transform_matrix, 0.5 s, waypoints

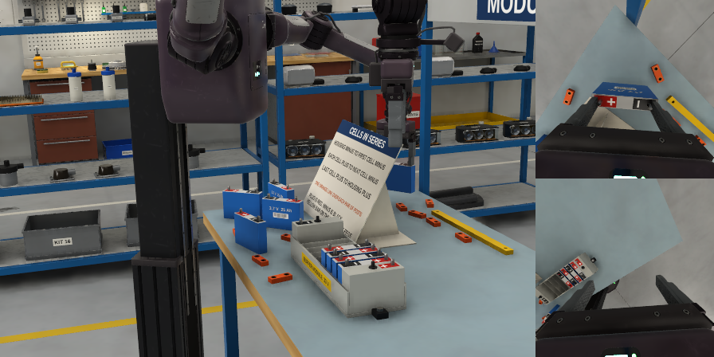R 453 -377 418, 0 0 -100, 0 -100 0, 110. L 401 647 143, 0 1 -100, 90 -44 0, 95. Base. Camera 508 -1556 638, -22 95 -24, 98 22 -3
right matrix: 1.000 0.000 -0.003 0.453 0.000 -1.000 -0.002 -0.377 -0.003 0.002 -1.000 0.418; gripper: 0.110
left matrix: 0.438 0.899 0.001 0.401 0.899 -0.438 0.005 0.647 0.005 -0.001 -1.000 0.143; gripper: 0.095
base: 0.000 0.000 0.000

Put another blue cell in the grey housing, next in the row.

right matrix: 1.000 0.000 -0.002 0.454 0.000 -1.000 -0.001 -0.378 -0.002 0.001 -1.000 0.417
left matrix: 0.843 0.537 0.002 0.452 0.537 -0.843 -0.001 0.478 0.001 0.002 -1.000 0.176; gripper: 0.086
